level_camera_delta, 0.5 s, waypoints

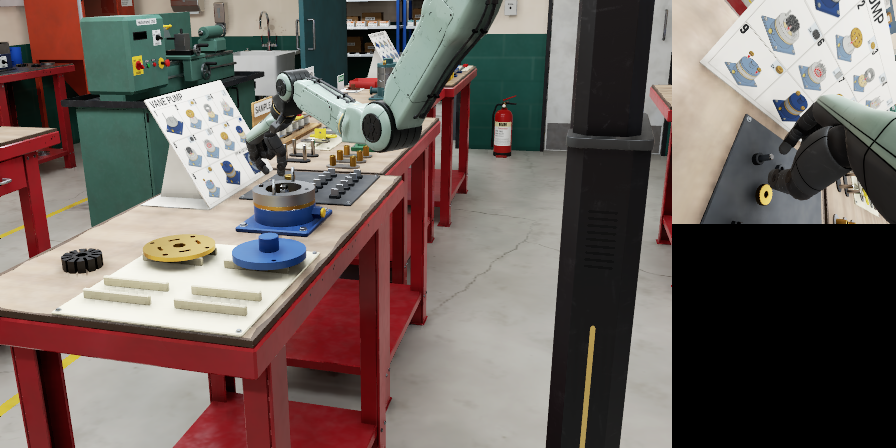R -172 423 1814, 19 94 29, -85 1 53, 13, tips 19 33 149, 21 79 150, 8 52 89, -14 48 80. Base. Camera 490, -1 30 95, 100 2 0

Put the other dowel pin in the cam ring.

R497505501501500500496t500504500i500498500m500500500r500500499 B500500500
